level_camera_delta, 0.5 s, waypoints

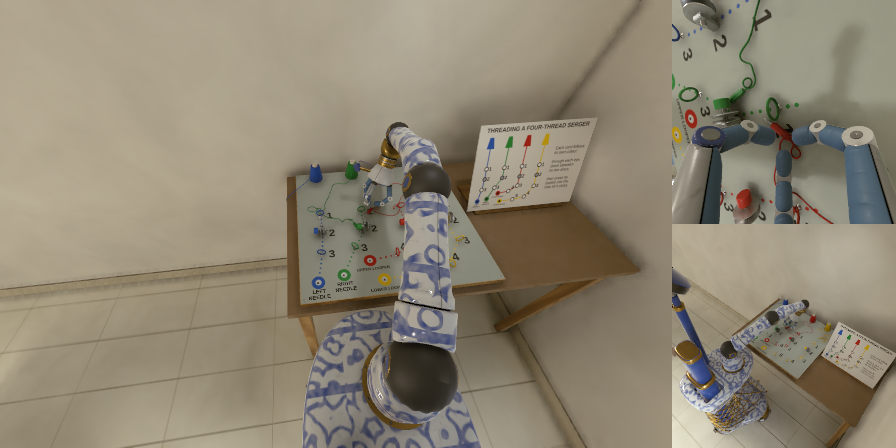R 126 646 609, -28 90 -34, 54 44 72, 21, tips 0 -19 133, 16 9 133, -16 9 133. Base. Head -6 51. Camera 1456, 0 78 62, 100 0 0

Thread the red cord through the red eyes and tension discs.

R495522479500503500499t500500500i500500500m500501500 B500500500 E501500
